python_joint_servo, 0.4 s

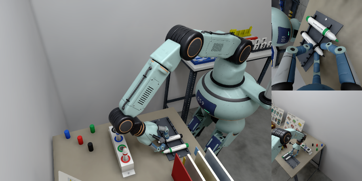R joints -10 56 71 11 88 14, 421 136 26, -69 9 -72, 72 -9 -69, 25, tips 0 -21 147, 18 11 147, -17 10 147. Torso joints 291. Base. Camera 772 593 759, -34 -70 -63, -90 44 0
arm.servo_j([-0.182, 0.986, 1.244, 0.196, 1.531, 0.236])
arm.gripper.move(0.025)
arm.move_thumb(0.000, -0.021, 0.147)
arm.move_index(0.018, 0.011, 0.147)
arm.move_middle(-0.017, 0.010, 0.147)
torso.move(0.291)
base.move(0.000, 0.000, 0.000)

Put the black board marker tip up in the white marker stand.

arm.gripper.move(0.016)
arm.move_thumb(0.000, -0.022, 0.147)
arm.move_index(0.011, 0.006, 0.147)
arm.move_middle(-0.010, 0.006, 0.147)
